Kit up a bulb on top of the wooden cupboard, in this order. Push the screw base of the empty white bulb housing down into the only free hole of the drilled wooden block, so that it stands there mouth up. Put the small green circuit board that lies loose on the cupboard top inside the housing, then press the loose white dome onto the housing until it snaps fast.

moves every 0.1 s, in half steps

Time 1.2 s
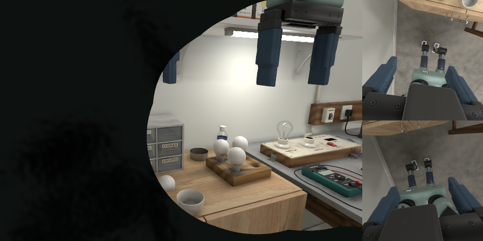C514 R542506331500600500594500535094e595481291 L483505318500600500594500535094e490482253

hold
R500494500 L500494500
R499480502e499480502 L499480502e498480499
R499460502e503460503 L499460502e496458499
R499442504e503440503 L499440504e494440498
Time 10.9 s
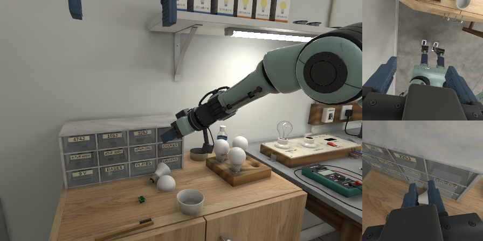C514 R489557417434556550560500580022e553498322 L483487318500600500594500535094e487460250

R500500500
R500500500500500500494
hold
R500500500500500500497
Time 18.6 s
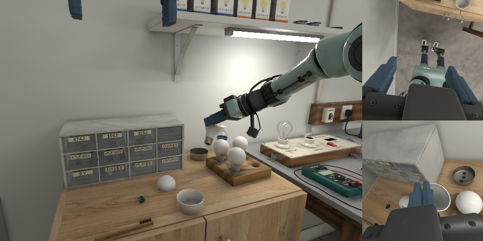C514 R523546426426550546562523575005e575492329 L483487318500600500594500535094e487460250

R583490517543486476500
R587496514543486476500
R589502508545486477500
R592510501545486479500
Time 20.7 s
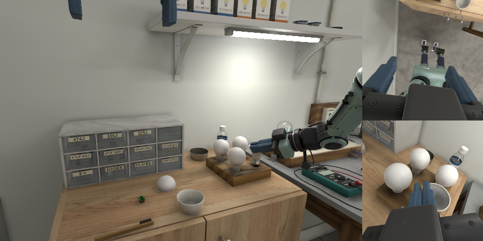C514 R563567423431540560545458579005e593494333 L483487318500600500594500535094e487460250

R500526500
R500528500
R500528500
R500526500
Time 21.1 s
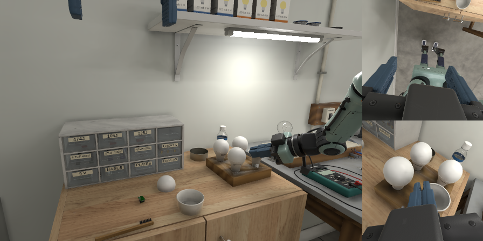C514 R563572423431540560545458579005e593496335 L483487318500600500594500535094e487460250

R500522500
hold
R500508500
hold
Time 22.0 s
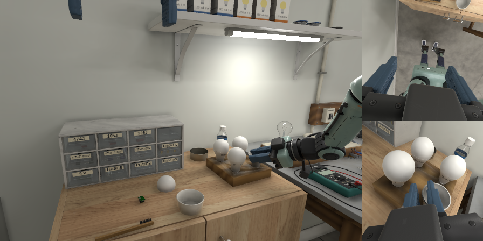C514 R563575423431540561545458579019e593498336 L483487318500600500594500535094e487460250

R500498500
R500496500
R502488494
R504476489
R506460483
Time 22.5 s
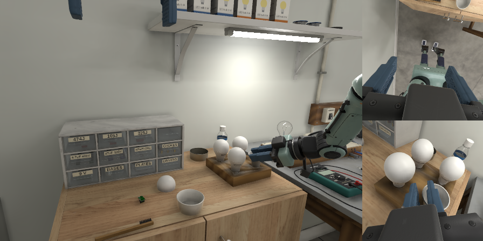C514 R564573422431540561545458579019e593497335 L483487318500600500594500535094e487460250

R508446479
R507442481
R506446485
R503462493
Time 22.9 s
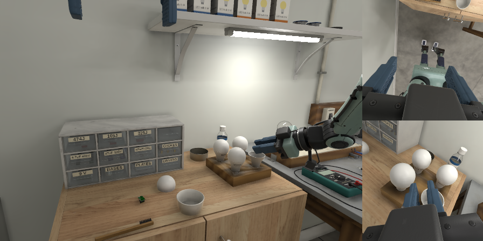C514 R565564420431540561545458579019e594490331 L483487318500600500594500535094e487460250

R501480496
R501492498
hold
hold
hold
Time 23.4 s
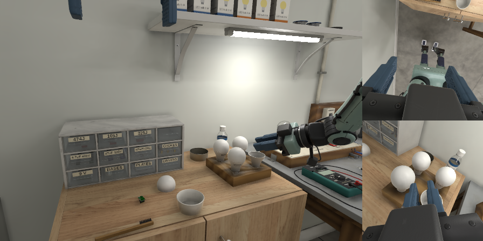C514 R565562419431540561545458579019e595488329 L483487318500600500594500535094e487460250

R474494484496502499515
R448490469491508496500
R414488450485512494500e460446455
R394494440479518492500
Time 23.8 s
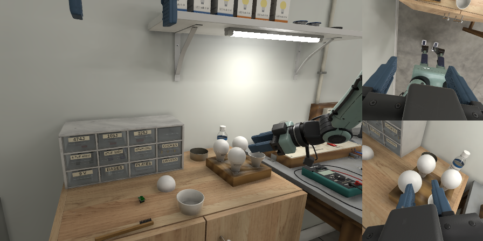C514 R560561417433542561546460579034e592483326 L483487318500600500594500535094e487460250

R382502433476522491500
R378508434472524489500
R373514434468526490500
R372518436468528490500
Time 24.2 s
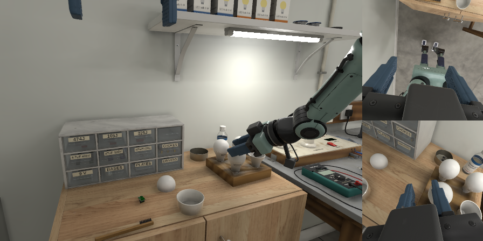C514 R539562406444555562555469578034e584476318 L483487318500600500594500535094e487460250

R369524439465528491500
R370528442465528491500
R369530445464528493500
R368534447465528495500
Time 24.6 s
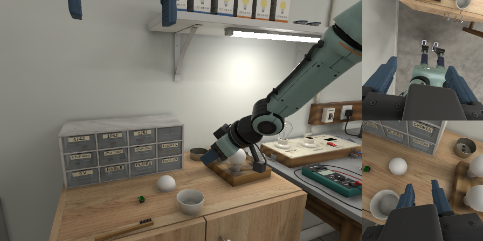C514 R521565398454567558564479574034e573476315 L483487318500600500594500535094e487460250

R369538450465528495500
R368542454467528496500
R368548458469526497500
R369552461472524500500
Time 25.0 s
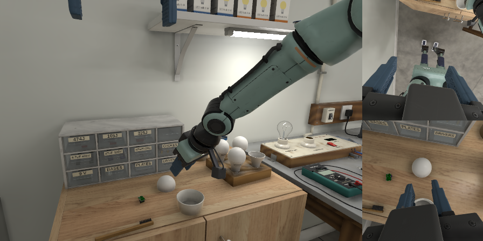C514 R498572390466579550576492565034e562483317 L483487318500600500594500535094e487460250

R376554465476520501500
R389552472480516501500
R411546481
R434538488
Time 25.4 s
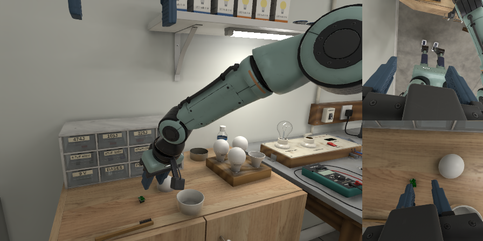C514 R479580386470585544582499557034e549496318 L483487318500600500594500535094e487460250

R462524494
R480512497
hold
hold
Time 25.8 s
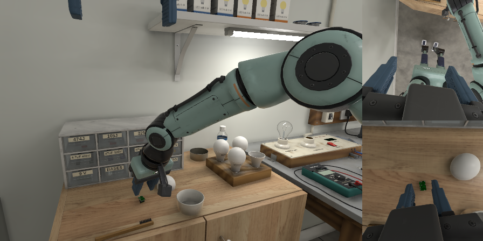C514 R474583385471585543582500557034e545501318 L483487318500600500594500535094e487460250

hold
hold
R499516504500504500500
R496530505500506500500
R493540506498508499500
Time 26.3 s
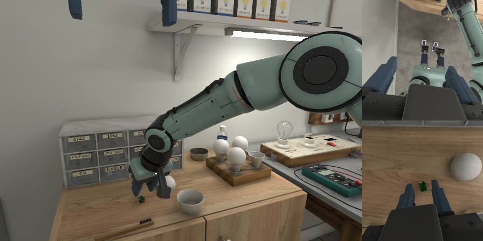C514 R474585385471585544583500556034e544502318 L483487318500600500594500535094e487460250

R493540506
R495532507
R498524506
R499514504
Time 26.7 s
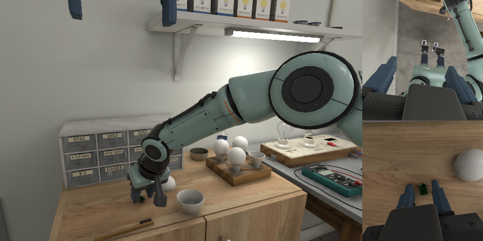C514 R473590386472586544584500554034e542507319 L483487318500600500594500535094e487460250

hold
hold
hold
R500500500502500501496
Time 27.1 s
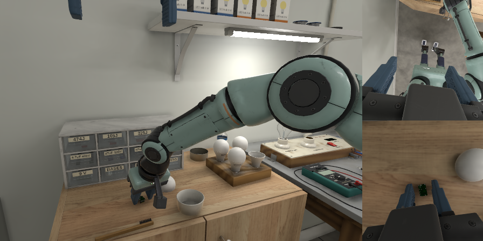C514 R473591386472586544584500554034e542508319 L483487318500600500594500535094e487460250

hold
R500500500500500500496
hold
R500500500500500500496
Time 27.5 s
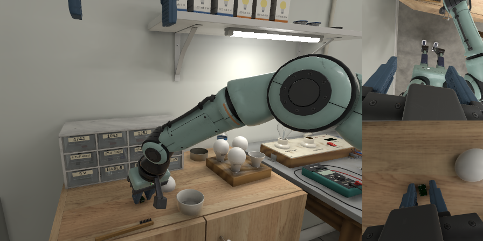C514 R473591386472585544584500554026e542508319 L483487318500600500594500535094e487460250

hold
R500500500500500500496
hold
R500500500500500500496
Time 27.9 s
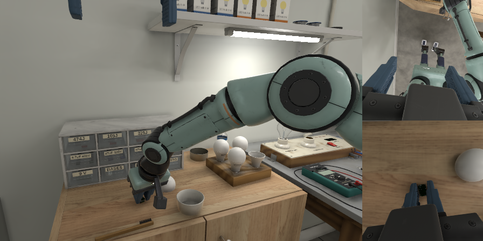C514 R473591386472585544584500554018e542508319 L483487318500600500594500535094e487460250

hold
R500500500500500500496
hold
hold
R500500500500500500506
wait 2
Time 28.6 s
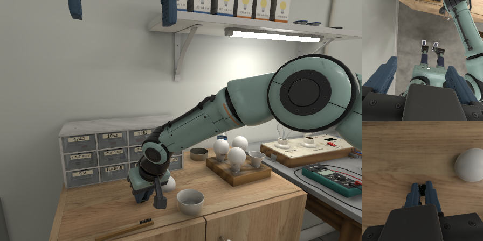C514 R473591386472585544584500554014e542508319 L483487318500600500594500535094e487460250

R508476512e517490511
R522452526
R544428547499502502500
R563420560499506502500
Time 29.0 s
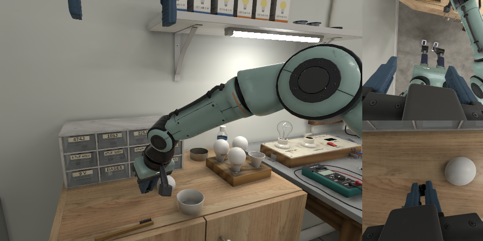C514 R477584391472585544585500553014e546505321 L483487318500600500594500535094e487460250

R578420571502510501500
R587424574502512501500
R597430578504516501500
R604434576504518501500
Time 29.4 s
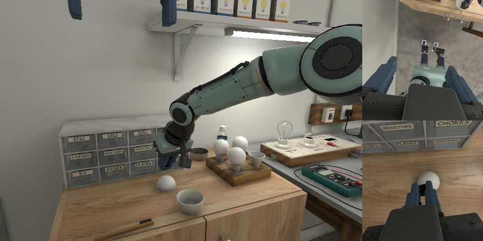C514 R489573401474585546587500548014e555499324 L483487318500600500594500535094e487460250

R609440574506520502500
R612444571506522502500
R617450568506522502500
R621456565504522501500
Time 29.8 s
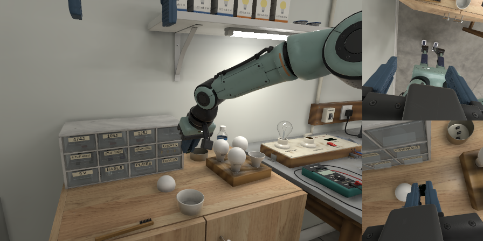C514 R509563413479583552593500537014e564494326 L483487318500600500594500535094e487460250

R626464561504522501500
R628470558504522501500
R632478553506522500500
R636484548506520500500
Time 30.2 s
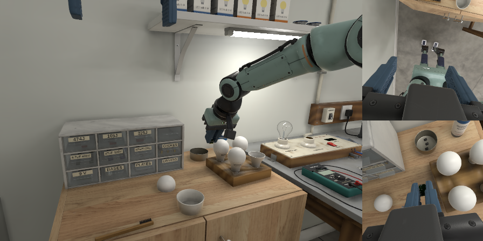C514 R529559422485581556597500526014e573490327 L483487318500600500594500535094e487460250

R636492541504518500500
R640500537504518501500
R639512530502514501500
R636522524502510501500
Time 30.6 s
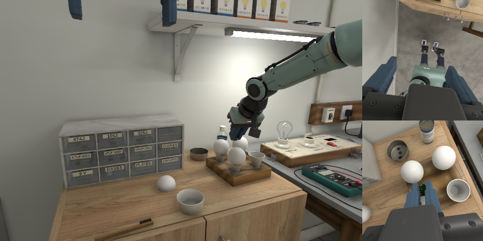C514 R551559428490580559599500517014e583487328 L483487318500600500594500535094e487460250

R624534517
R607542511
R577546506
R551544502
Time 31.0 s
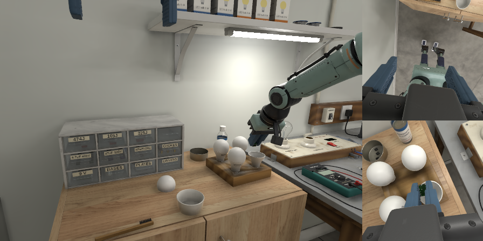C514 R567565430491580559599500515014e592487329 L483487318500600500594500535094e487460250

R526532499
hold
hold
hold
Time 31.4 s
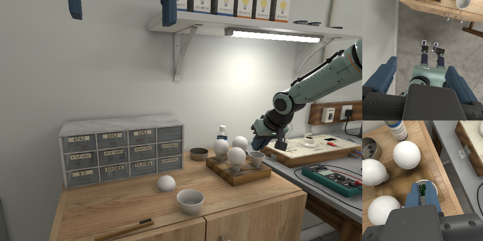C514 R570568429491580559599500515014e593488330 L483487318500600500594500535094e487460250

hold
R498514499
R498526499
R498534499502500501500
R500534500
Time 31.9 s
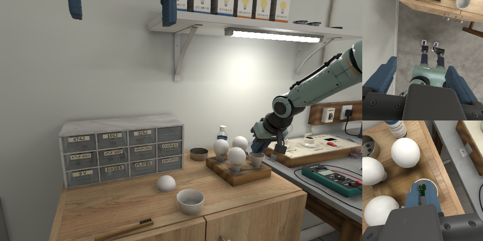C514 R569571429491580560599500515014e593490331 L483487318500600500594500535094e487460250

R500528500
R500522500
hold
hold
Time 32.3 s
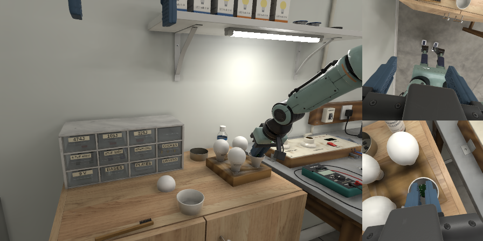C514 R569575429491579560599500515014e592491332 L483487318500600500594500535094e487460250

hold
R500502500
hold
hold
R500500500500500500510
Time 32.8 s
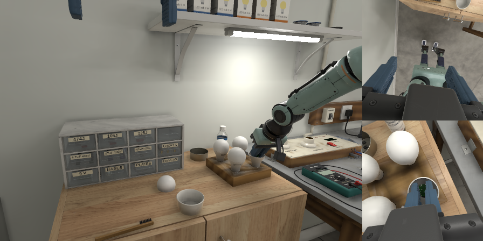C514 R569576429491579560599500515016e592491332 L483487318500600500594500535094e487460250

R500500500500500500504
R500496500
R500476496
R502454490
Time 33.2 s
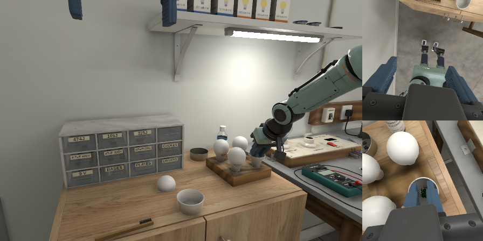C514 R569574429491579560599500515018e592491331 L483487318500600500594500535094e487460250

R502438484
R503436480
R503454482
R502474490
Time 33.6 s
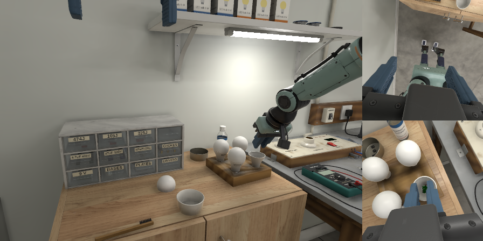C514 R570565426491579560599500515018e594485327 L483487318500600500594500535094e487460250

hold
hold
hold
R479476494498498499540
R456456485498494499540
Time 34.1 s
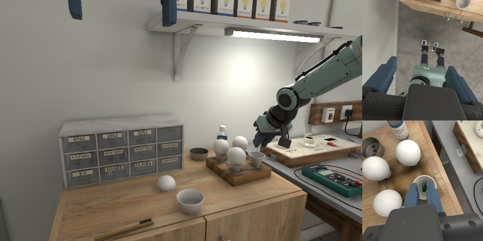C514 R570564426491580560599500515020e594484326 L483487318500600500594500535094e487460250

R422442474498488499540
R397448463496482499531
R376468455496478499500
R367490449494476500500
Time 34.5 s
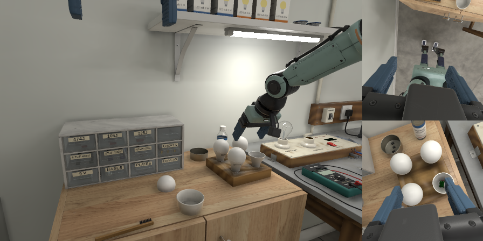C514 R555556421486580558597500523082e590480323 L483487318500600500594500535094e487460250

R364510446494474500500e460504498
R365524444494474498500e456510503
R363530443494472498500
R362534445494472498500
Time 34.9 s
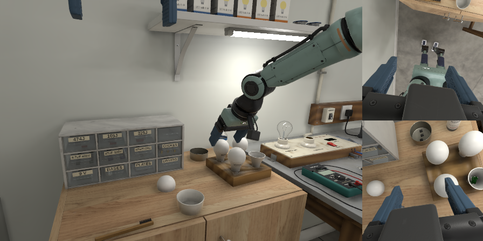C514 R534558413479582553593500537082e583481323 L483487318500600500594500535094e487460250

R363536450494472498500
R363538454494474498500
R365546461496476499500
R368558469496478499500
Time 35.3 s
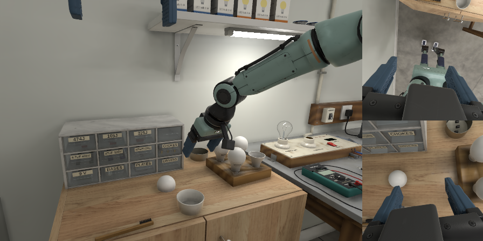C514 R515563406474584547587500549082e573487325 L483487318500600500594500535094e487460250

R384570479496480499500
R402574488496484499500
R427568496498488499500
R449556500
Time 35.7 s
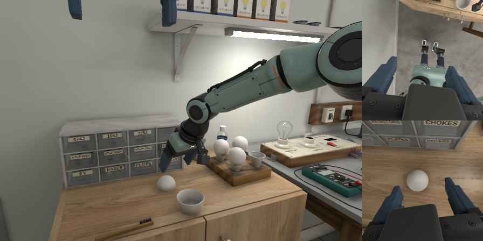C514 R495575403470586542581500558082e562499328 L483487318500600500594500535094e487460250

R470536499
R485518501
hold
hold
